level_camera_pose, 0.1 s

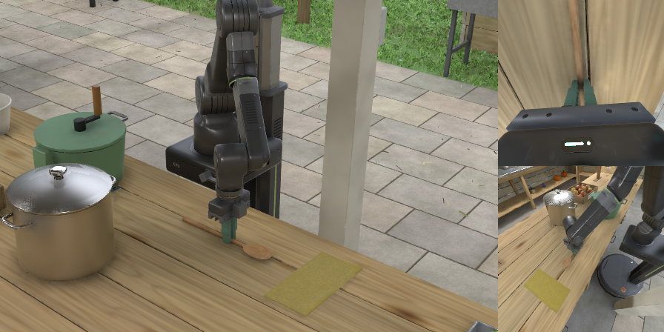R -35 1048 1618, 0 100 0, 62 0 78, 10. Camera 1883, 1 46 89, 100 -2 0
R491762654500600500562500578010

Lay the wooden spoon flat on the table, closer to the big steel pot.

R491758654500600500563500578000
